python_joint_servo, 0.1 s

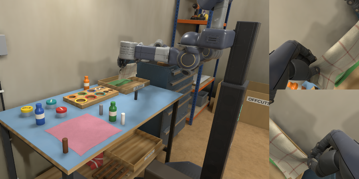R joints 33 57 -49 88 30 -67 13, 660 -176 195, 36 -1 -93, 90 25 35, 3, tips 15 34 123, 21 47 124, 4 55 124, -12 47 122, -28 49 109. L joints 18 91 -95 82 37 -57 67, 650 3 182, 36 0 -93, -90 25 -35, 0, tips 15 -43 125, 20 -56 125, 3 -51 126, -12 -47 122, -27 -49 110. Torso joints 535. Base. Camera -238 1110 501, 54 -78 -33, -81 -59 7
right.servo_j([0.576, 0.994, -0.862, 1.544, 0.516, -1.169, 0.220])
right.gripper.move(0.003)
right.move_thumb(0.015, 0.034, 0.123)
right.move_index(0.021, 0.047, 0.124)
right.move_middle(0.004, 0.055, 0.124)
right.move_ring(-0.012, 0.047, 0.122)
right.move_little(-0.028, 0.049, 0.109)
left.servo_j([0.320, 1.589, -1.657, 1.437, 0.647, -0.995, 1.175])
left.gripper.move(0.000)
left.move_thumb(0.015, -0.043, 0.125)
left.move_index(0.020, -0.056, 0.125)
left.move_middle(0.003, -0.051, 0.126)
left.move_ring(-0.012, -0.047, 0.122)
left.move_little(-0.027, -0.049, 0.110)
torso.move(0.535)
base.move(0.000, 0.000, 0.000)

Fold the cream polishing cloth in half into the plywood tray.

right.servo_j([0.552, 0.996, -0.862, 1.464, 0.508, -1.093, 0.201])
right.gripper.move(0.000)
right.move_thumb(0.016, 0.043, 0.120)
right.move_index(0.020, 0.039, 0.121)
right.move_middle(0.004, 0.056, 0.124)
right.move_ring(-0.012, 0.048, 0.122)
right.move_little(-0.028, 0.050, 0.109)
left.servo_j([0.292, 1.577, -1.684, 1.356, 0.629, -0.935, 1.172])
left.move_thumb(0.017, -0.058, 0.119)
left.move_index(0.020, -0.048, 0.123)
left.move_middle(0.004, -0.045, 0.124)
left.move_ring(-0.012, -0.048, 0.122)
